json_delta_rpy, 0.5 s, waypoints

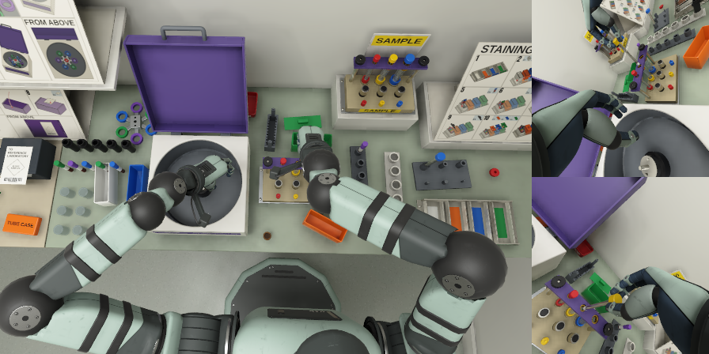R 500 2 247, -1 1 -100, 100 2 -1, 13, tips 12 26 105, 20 50 106, 5 53 106, -8 35 49. L 427 202 213, 0 -2 -100, -78 63 -1, 34, tips 13 -16 104, 20 -63 105, 5 -63 106, -8 -34 55. Base. Camera 228 81 1036, 25 1 -97, 4 -100 0

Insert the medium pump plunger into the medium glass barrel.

{"right": {"position": {"x": 0.8, "y": 1.7, "z": -7.9}, "grip": 0.00, "thumb": {"thumb_x": 1.0, "thumb_y": 8.7, "thumb_z": -2.1}, "index": {"index_x": -0.5, "index_y": -3.3, "index_z": -1.3}, "middle": {"middle_x": -0.1, "middle_y": -4.1, "middle_z": -1.5}, "ring": {"ring_x": 0.0, "ring_y": 0.0, "ring_z": 0.1}}, "left": {"position": {"x": -0.1, "y": 0.1, "z": 0.0}, "rotation": {"roll": 0.1, "pitch": 0.0, "yaw": 0.0}, "grip": 0.43, "thumb": {"thumb_x": -0.1, "thumb_y": 0.3, "thumb_z": 0.4}, "index": {"index_x": -0.1, "index_y": -0.4, "index_z": -0.2}, "middle": {"middle_x": 0.0, "middle_y": -0.6, "middle_z": -0.2}, "ring": {"ring_x": 0.0, "ring_y": 0.0, "ring_z": 0.1}}}
